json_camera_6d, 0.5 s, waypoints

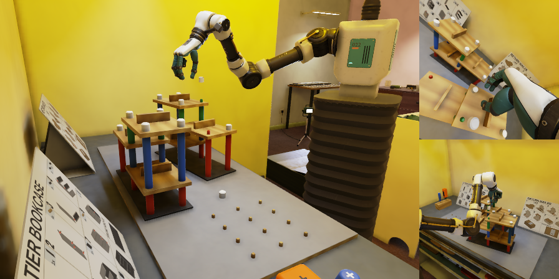R -87 -244 1072, 0 95 31, -82 18 -54, 31, tips 15 24 124, 24 70 126, 6 69 125, -10 40 66, -22 39 60. Base. Camera 450, 1 -96 -30
{"arm": {"position": [-0.087, -0.244, 1.072], "rotation": [0.569, 0.255, -0.782, -0.822, 0.180, -0.540], "gripper": 0.031, "thumb": [0.015, 0.024, 0.124], "index": [0.024, 0.070, 0.126], "middle": [0.006, 0.069, 0.125], "ring": [-0.010, 0.040, 0.066], "little": [-0.022, 0.039, 0.060]}, "base": [0.000, 0.000, 0.000]}

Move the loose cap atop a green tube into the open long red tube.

{"arm": {"position": [-0.062, -0.270, 1.086], "rotation": [0.929, 0.125, -0.349, -0.371, 0.292, -0.882], "gripper": 0.031, "thumb": [0.015, 0.023, 0.124], "index": [0.024, 0.070, 0.126], "middle": [0.006, 0.070, 0.125], "ring": [-0.010, 0.040, 0.066], "little": [-0.021, 0.039, 0.059]}, "base": [0.000, 0.000, 0.000]}
